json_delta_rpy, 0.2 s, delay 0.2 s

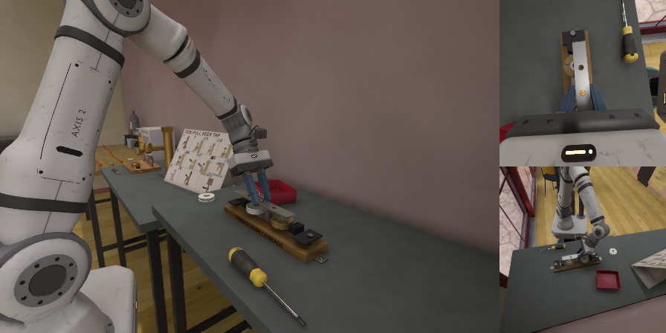R 487 137 938, 11 -49 -87, -97 -23 0, 28. Camera 220 -402 1170, 39 89 -24, 92 -40 0

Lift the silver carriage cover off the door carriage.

{"arm": {"position": {"x": -35.6, "y": 21.9, "z": -13.2}, "grip": 0.20}}
